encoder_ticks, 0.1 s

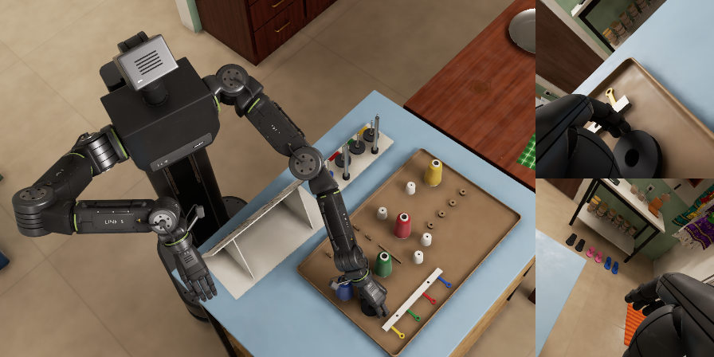R joints 130 38 -115 109 84 -67 72, 534 -119 423, 0 0 -100, 100 0 0, 81, tips 13 -10 103, 18 89 104, 3 90 105, -11 90 102, -24 88 86. L joints 68 19 -113 31 69 -27 55, 693 275 17, 0 0 -100, -97 -26 0, 61, tips 13 -3 105, 20 -74 105, 6 -78 105, -8 -33 55, -18 -32 50. Torso joints 769. Base. Camera 1179 -143 1763, -51 18 -84, 49 86 -11
3528,2477,740,3289,3008,1280,2867,81,13,-10,103,18,89,104,3,90,105,-11,90,102,-24,88,86,2824,2265,763,2401,2835,1738,2674,61,13,-3,105,20,-74,105,6,-78,105,-8,-33,55,-18,-32,50,769,0,0,2048

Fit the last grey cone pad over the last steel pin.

3528,2477,740,3288,3009,1280,2867,81,13,-10,103,18,89,104,3,90,105,-11,90,102,-24,88,86,2822,2264,765,2399,2840,1737,2669,53,13,-7,105,20,-69,105,6,-73,106,-8,-33,55,-18,-33,49,769,0,0,2048
